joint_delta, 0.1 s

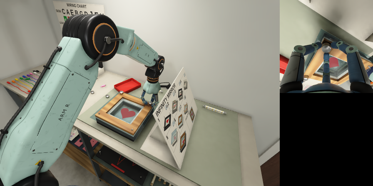R joints 40 35 83 6 56 171, 421 -364 935, -1 0 -100, -83 55 1, 30, tips 0 -23 146, 20 11 147, -20 12 146. Torso joints 255. Base. Camera -147 -245 1445, 79 -8 -61, -7 -100 3

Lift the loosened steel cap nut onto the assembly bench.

R500500500500500490491t500505500i496498500m503498500 B500500500
